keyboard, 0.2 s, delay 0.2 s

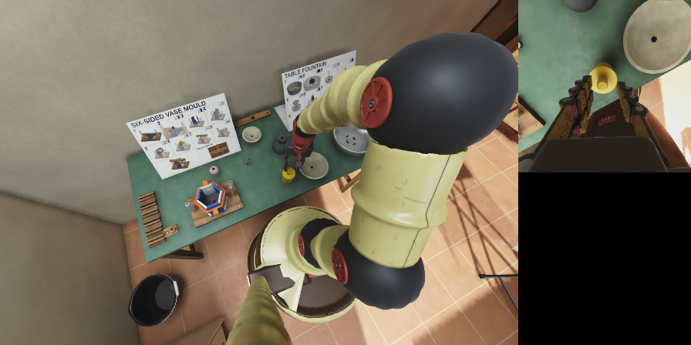R 145 760 381, -1 100 0, 99 1 -10, 40. Camera 904, 0 91 42, 100 0 0

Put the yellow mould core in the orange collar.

-
